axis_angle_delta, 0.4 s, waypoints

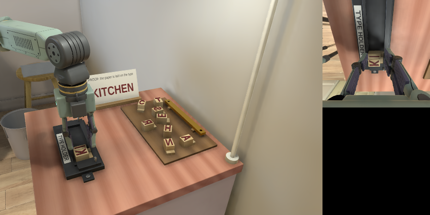R 506 -2 62, 0 0 -100, 100 -2 0, 42. Base. Camera 421 -553 495, 43 74 -52, 88 -48 6

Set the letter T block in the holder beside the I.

position: 7.5 3.6 2.3; rotation: -0.01 0.00 -1.00 17.5
base: 0.0 0.0 0.0
